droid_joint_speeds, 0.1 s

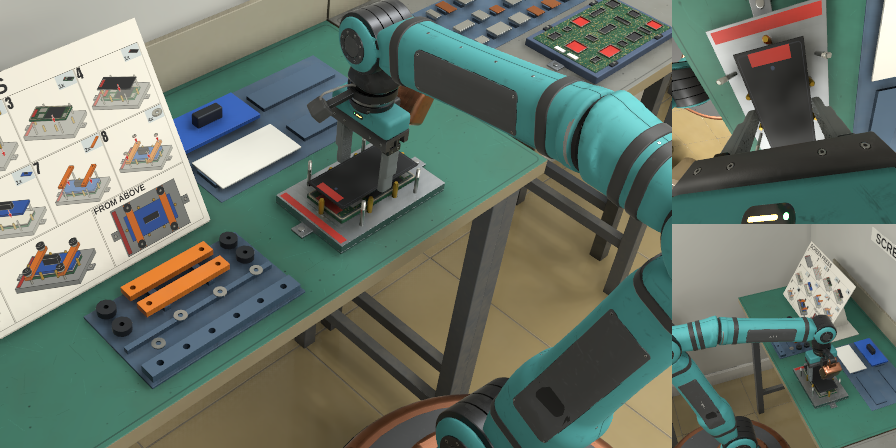R joints -2 -24 126 0 78 84, 404 11 52, 0 0 -100, 99 14 0, 74. Camera -451 742 984, 57 -46 -68, -58 -81 6

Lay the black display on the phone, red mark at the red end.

[0.02, 0.01, 0.05, 0.00, -0.06, -0.02, 0.36]
